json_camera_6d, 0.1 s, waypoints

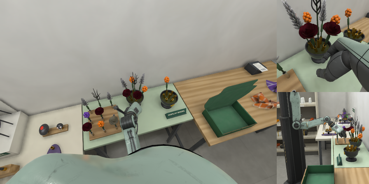R -69 123 914, -40 22 89, 70 -55 46, 11, tips 20 35 148, 21 77 150, 7 52 90, -14 48 79. Base. Head 33 53. Camera 936, 0 -60 -80
{"arm": {"position": [-0.069, 0.123, 0.914], "rotation": [-0.591, -0.804, -0.069, 0.698, -0.552, 0.456], "gripper": 0.011, "thumb": [0.020, 0.035, 0.148], "index": [0.021, 0.077, 0.150], "middle": [0.007, 0.052, 0.090], "ring": [-0.014, 0.048, 0.079]}, "base": [0.000, 0.000, 0.000], "head": [0.577, 0.926]}

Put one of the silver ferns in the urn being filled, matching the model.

{"arm": {"position": [-0.161, 0.096, 0.926], "rotation": [-0.604, -0.795, -0.049, 0.705, -0.562, 0.432], "gripper": 0.011, "thumb": [0.020, 0.035, 0.148], "index": [0.021, 0.078, 0.150], "middle": [0.007, 0.052, 0.090], "ring": [-0.014, 0.048, 0.079]}, "base": [0.000, 0.000, 0.000], "head": [0.568, 0.926]}
